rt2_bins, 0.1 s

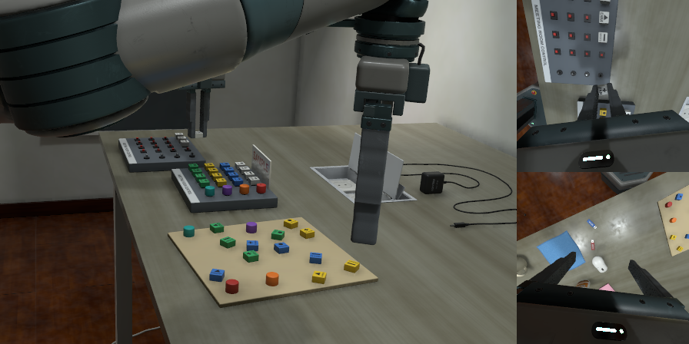R 673 -340 283, 0 0 -100, 29 96 0, 128. L 478 668 97, 0 -1 -100, 90 44 0, 22. Base. Camera 491 -1001 534, 9 95 -31, 100 -7 5

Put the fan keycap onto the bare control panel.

0 128 128 128 128 128 128 0 123 141 124 128 128 119 255 128 128 128
